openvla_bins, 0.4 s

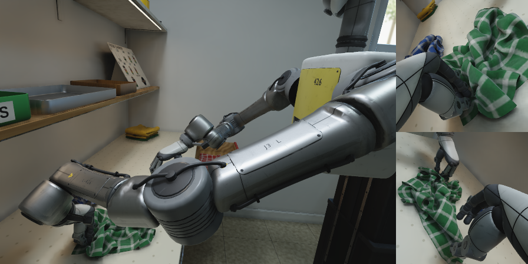R -118 174 820, -15 96 23, -93 -6 -37, 44, tips 14 21 134, 25 80 136, 6 81 135, -11 81 131. L -331 318 643, -7 95 30, 2 30 -95, 0, tips 17 -43 132, 25 -57 135, 6 -58 135, -11 -54 131. Base. Camera 1313, 7 -96 -26

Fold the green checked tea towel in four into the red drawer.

128 128 128 128 128 128 108 128 128 128 128 128 128 128 128 128 128 128 128 128 128 128 128 128 128 0 127 133 129 129 125 129 128 127 129 128 130 128 128 128 128
